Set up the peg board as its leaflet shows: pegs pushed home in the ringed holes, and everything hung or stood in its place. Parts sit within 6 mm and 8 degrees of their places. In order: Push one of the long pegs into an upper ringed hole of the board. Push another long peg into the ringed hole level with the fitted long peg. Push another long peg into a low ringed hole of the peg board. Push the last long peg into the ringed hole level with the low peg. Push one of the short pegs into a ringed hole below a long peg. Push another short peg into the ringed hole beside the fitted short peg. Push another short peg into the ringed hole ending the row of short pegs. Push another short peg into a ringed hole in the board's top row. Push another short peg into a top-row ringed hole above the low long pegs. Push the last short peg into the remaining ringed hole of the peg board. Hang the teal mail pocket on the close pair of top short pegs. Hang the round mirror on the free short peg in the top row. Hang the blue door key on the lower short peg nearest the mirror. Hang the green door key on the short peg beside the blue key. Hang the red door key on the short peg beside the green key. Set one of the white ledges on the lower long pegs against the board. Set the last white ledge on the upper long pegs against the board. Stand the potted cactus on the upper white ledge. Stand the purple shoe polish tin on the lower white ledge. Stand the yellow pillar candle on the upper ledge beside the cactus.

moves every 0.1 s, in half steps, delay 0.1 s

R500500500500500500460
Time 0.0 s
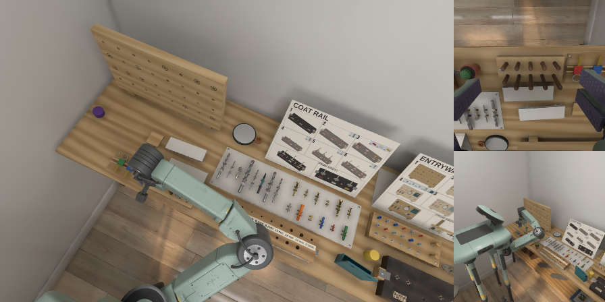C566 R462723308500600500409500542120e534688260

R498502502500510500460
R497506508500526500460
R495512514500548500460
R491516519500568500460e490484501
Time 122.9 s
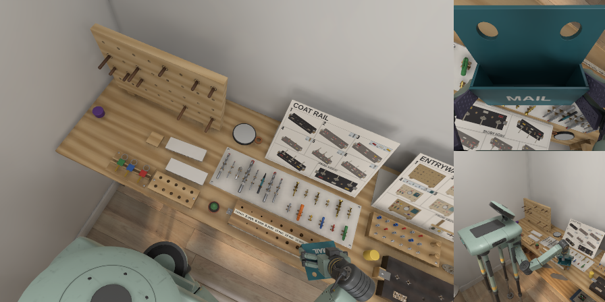C566 R597743261500595532402506483115e538722184

R437476542488464495500e501440508
R435478545488464495500e501444512
R439478542488464495500e501440516
R437478542487462493500e505454520
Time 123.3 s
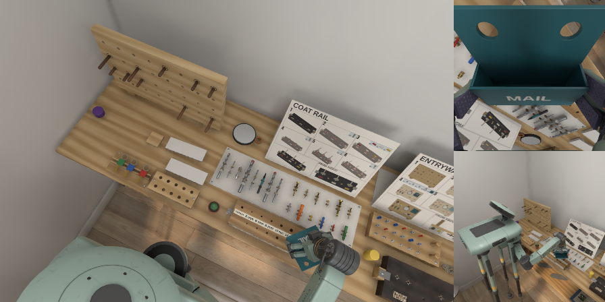C566 R584738270497598522410507457115e538709186

R437480544489462491500
R437480544489464491500
R439482542489466491500
R439480542489464491500
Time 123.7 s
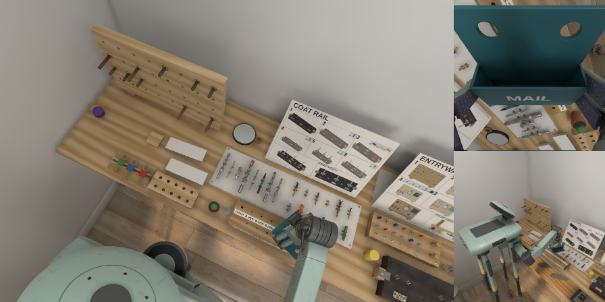C566 R570734280500599513425508434115e541703192

R439482542491464489500
R439484542491464489500
R439484542493464488500
R439484544493464488500
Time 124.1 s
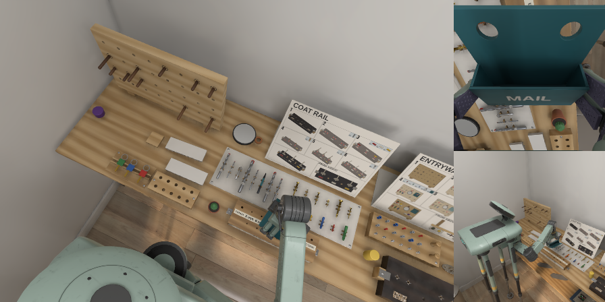C566 R557731289506600507446509416115e544697199

R441486542493464486500e519478545
R439486544493464486500
R439486544495464486500
R441486544495464486500
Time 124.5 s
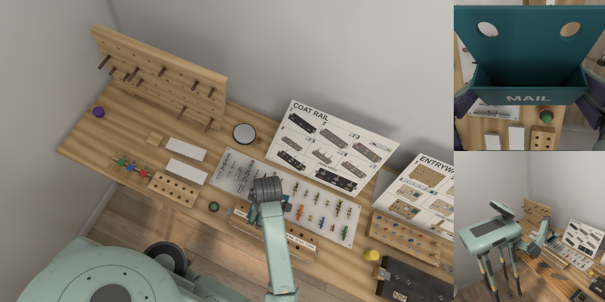C566 R545728298515599505470509405115e547691209

R439486544497464486500e518486559
R439488544497464486500e520492563
R439490544499464486500e523498569
R439488544499464486500e517490569
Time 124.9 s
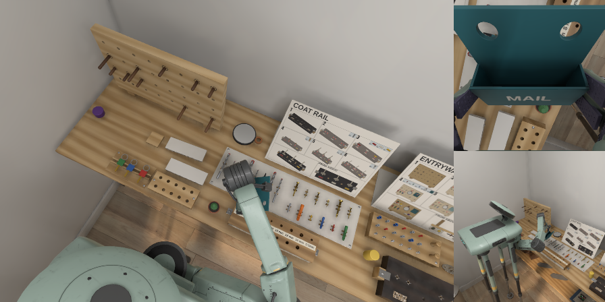C566 R532725307524597507498508400115e551688222

R439490544499464486500
R439490544501464486500e505484568
R437492544503464486500e507492572
R437492546503462486500
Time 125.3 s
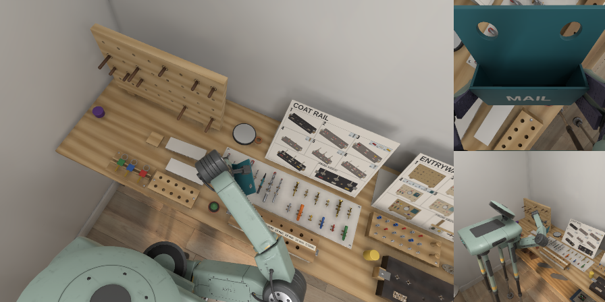C566 R519723317531594515525507403115e552685237

R437492546503462486500
R439494544505464488500
R439494544507464487500
R439496544507464487500
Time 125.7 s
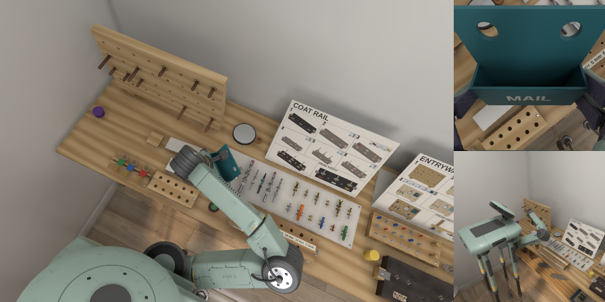C566 R506722327535590527550506414115e550680250

R437496546507464487500e495504571
R437496546509464489500e500522582
R439496544509464489500e495514571
R439496542509464487500e486496553
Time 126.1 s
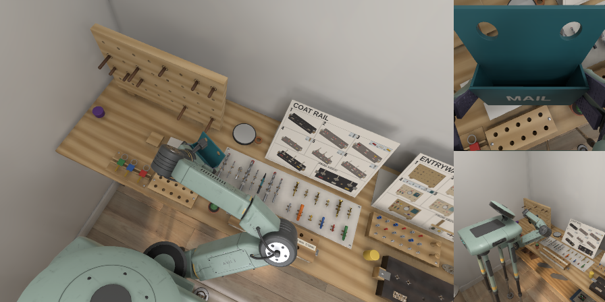C566 R492721336534585541572505430115e548681265

R439496542509464487500e486508561
R441498544509464489500e491524569
R443498542509466491500e488520561
R452498533509472491500
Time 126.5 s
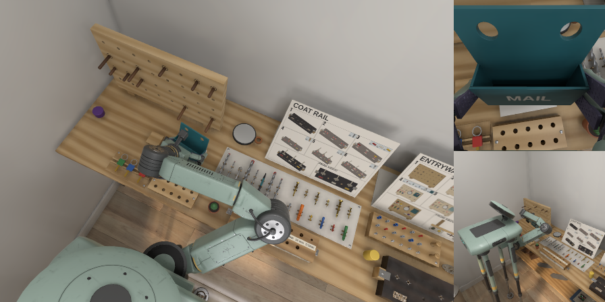C566 R480720346529579554587501451115e545683279

R467498522506480494500
R485498511504490498500
R496500504
R500500500
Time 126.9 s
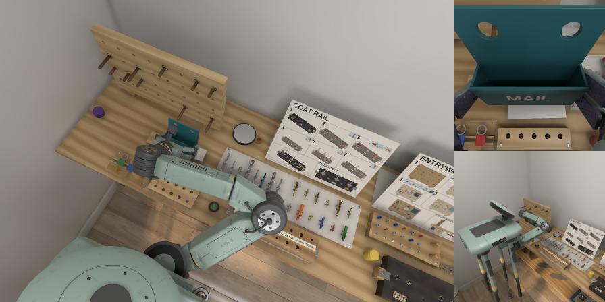C566 R475720349526576559591500460115e544683281

R500500500500500500500
R502498502
R509494517504500498500
R517488537508500495500e502508504
R526482560514500495500e506532524
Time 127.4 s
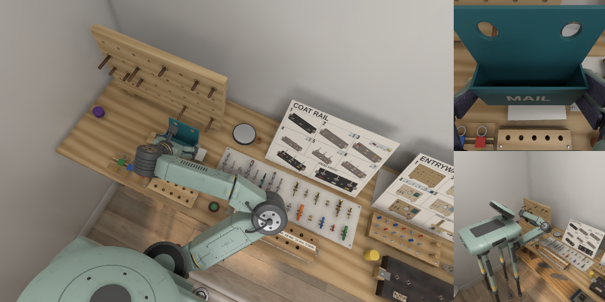C566 R477719351527575560591500460115e544683282

R535478578520502493500e508534524
R540474589523502490500e503518514
R540472593523500490500e501512508
R533478578520500493500e503530520
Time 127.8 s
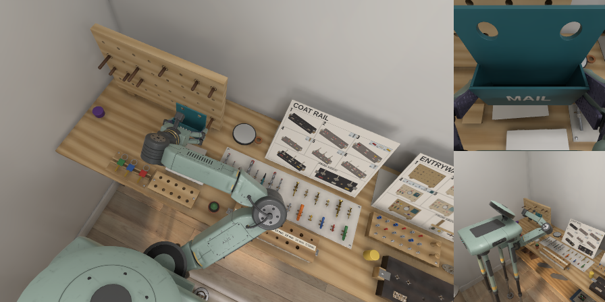C566 R484715368531565569591500459115e545689285

R528486564514500495500e504538526
R521492547e501524518
R516496535
R512498529
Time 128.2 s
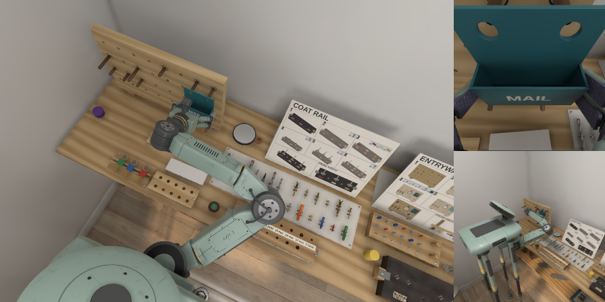C566 R490712381533559574591501459115e545694289

R512500527
R512500527
R512498527
R510500523
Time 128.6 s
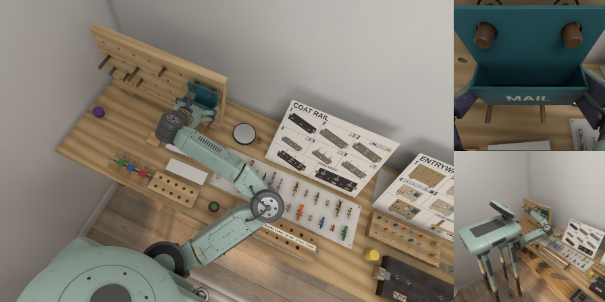C566 R492712386533559574591501459115e545695291

R507500520
R505502512
hold
hold
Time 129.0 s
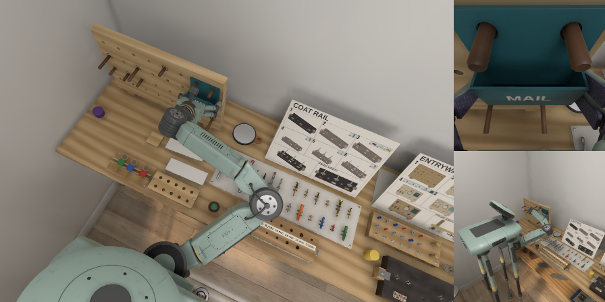C566 R494712390533559574591501459115e545695292

hold
R500500500500500500510
hold
hold
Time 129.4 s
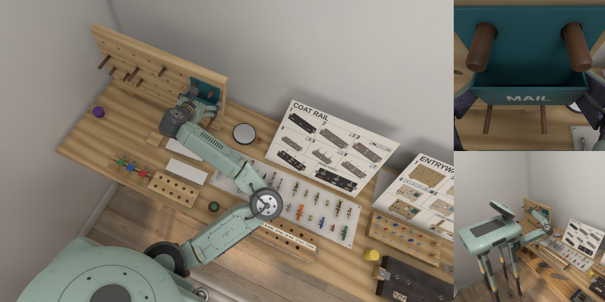C566 R494712390533559574591501459120e545695292

hold
R497492490
R490482477
R483470459500502500500
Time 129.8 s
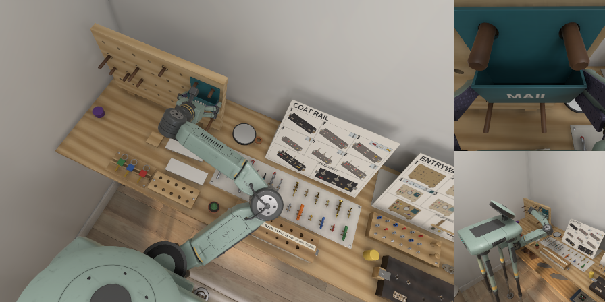C566 R493710388533559574591501459120e545694291

R480462445498506500500
R488468441492514505500
R502488446489524509500
R515506459485530511500
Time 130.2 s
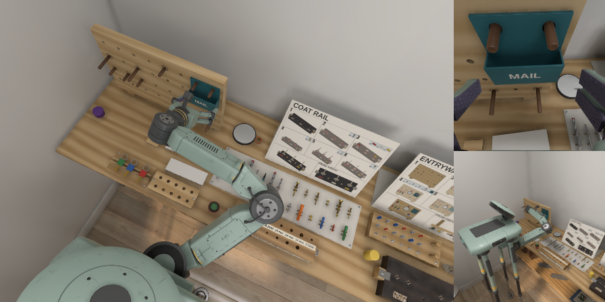C566 R491705376538562568587502451120e543688289

R522516466483534513500
R526520472483534513500
R530522472483534513500
R536522473483534515500
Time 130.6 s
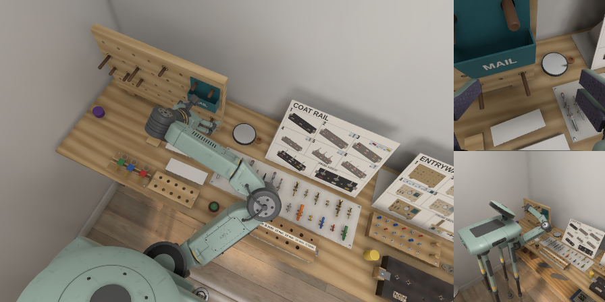C566 R496709370545573550572502431120e541687290

R540522473485534515500
R544522475487534515500e505486480
R550522475487534517500e508484471
R557522476489534517500
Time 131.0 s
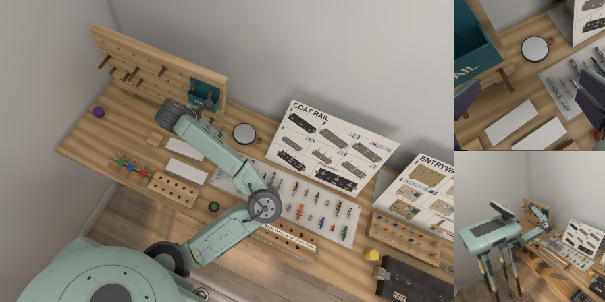C566 R506713364546583531552502415120e542685287

R559528482489532519500
R557534490491532519500e517514483
R554542500493534519500e511502479
R547548511495534518500e507508491
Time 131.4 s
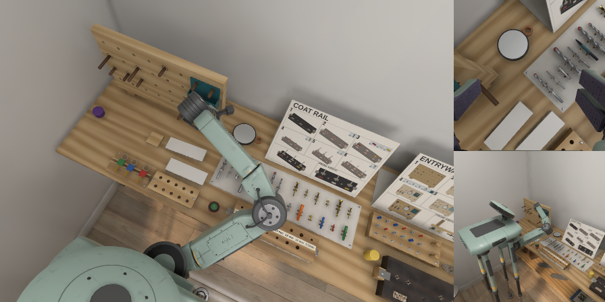C566 R517720362540590515530502405120e546688283

R546554521497534520500
R540558529499532520500
R538564535499532520500
R535566538499532520500
